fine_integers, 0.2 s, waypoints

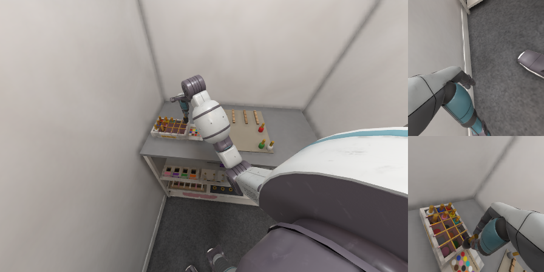R 705 -281 1024, 1 -1 -100, 99 -13 1, 0, tips 21 45 153, 24 75 154, 8 55 79. L 78 366 272, -48 25 -84, -85 9 51, 119, tips 22 14 152, 30 -130 154, 6 -130 154. Base. Head -32 49. Camera 102 -41 1541, 56 -35 -75, -52 -85 0
70472,-28144,102358,23572,20582,64,0,2144,4466,15279,2422,7515,15445,847,5482,7890,7782,36552,27211,18315,-21554,-7623,11900,2152,1363,15191,2990,-12969,15357,579,-13019,15446,0,0,0,-5504,8486

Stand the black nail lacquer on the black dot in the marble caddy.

74086,-24007,101558,23259,20850,237,29,2260,5517,14952,2555,6447,15172,846,5483,7879,7787,36565,27202,18314,-21549,-7617,11900,2152,1363,15191,2989,-12963,15359,579,-13012,15448,-5,-1,-1,-5493,8484
